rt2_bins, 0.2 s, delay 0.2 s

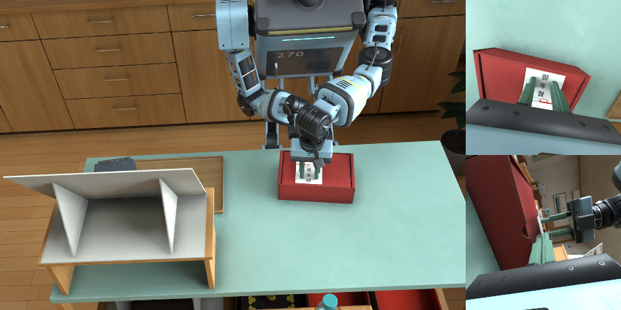R 541 -38 84, 100 5 -1, 1 0 100, 0. L 628 -43 87, 0 0 -100, -14 -99 0, 30. Base. Camera 1599 -212 1184, -70 -3 -72, 1 100 -6

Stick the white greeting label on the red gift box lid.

0 128 128 128 128 128 128 255 128 128 126 128 128 128 186 128 128 128
